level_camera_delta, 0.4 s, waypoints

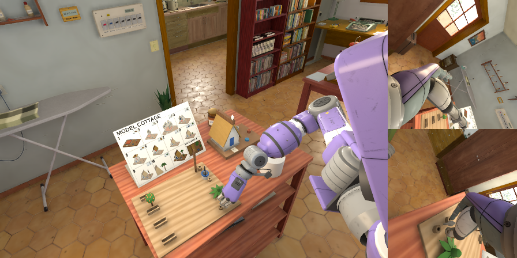R 70 753 498, -39 90 20, -48 -2 -88, 12, tips 15 27 124, 15 65 125, 6 44 74, -10 40 66. L -96 328 73, -23 5 97, 92 -31 23, 96, tips 15 12 123, 21 -106 124, 4 -106 125, -13 -107 122. Base. Camera 1597, -4 61 79, 100 7 0

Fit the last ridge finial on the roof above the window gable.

R500500500500500500492t500504500i501492500m500500500r500500500 L500500500 B500500500
